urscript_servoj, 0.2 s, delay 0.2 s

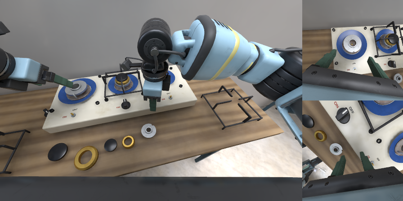R joints 118 15 -79 102 -88 101 5, 441 -9 104, -1 -1 -100, 99 -13 -1, 44. L joints 125 75 -76 132 -100 85 52, 467 318 171, 50 -4 -87, -9 -100 -1, 96. Torso joints 376. Base. Head 0 52. Camera 200 0 421, 62 0 -79, 0 -100 0
servoj([2.0637, 0.2578, -1.3863, 1.7811, -1.5410, 1.7572, 0.0821]) # right
rq_move(152) # right
servoj([2.1760, 1.3053, -1.3289, 2.2982, -1.7449, 1.4847, 0.9016]) # left
rq_move(32) # left
set_torso([0.376])
set_base([0.000, 0.000, 0.0000])
set_head([0.0022, 0.9081])

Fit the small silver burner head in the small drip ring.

servoj([2.0304, 0.2327, -1.4040, 1.9293, -1.5549, 1.7404, -0.0125]) # right
set_head([0.0049, 0.9080])
